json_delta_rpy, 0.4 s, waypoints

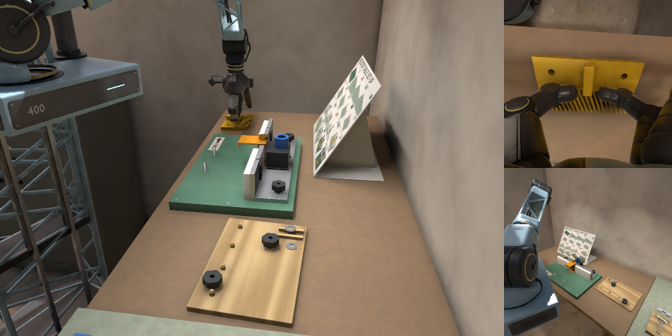R 134 725 24, 0 0 -100, -39 92 0, 28, tips 0 -27 158, 30 124 157, 0 24 160, -30 124 157. Base. Camera 943 -490 518, -47 77 -44, 86 52 -1

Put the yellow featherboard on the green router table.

{"arm": {"position": {"x": -0.1, "y": -0.1, "z": -1.4}, "grip": 0.14, "thumb": {"thumb_x": 0.0, "thumb_y": 1.0, "thumb_z": -0.8}, "index": {"index_x": 0.0, "index_y": -0.9, "index_z": 1.5}, "middle": {"middle_x": 0.0, "middle_y": -4.0, "middle_z": -1.2}, "ring": {"ring_x": 0.0, "ring_y": -1.5, "ring_z": 1.1}}}
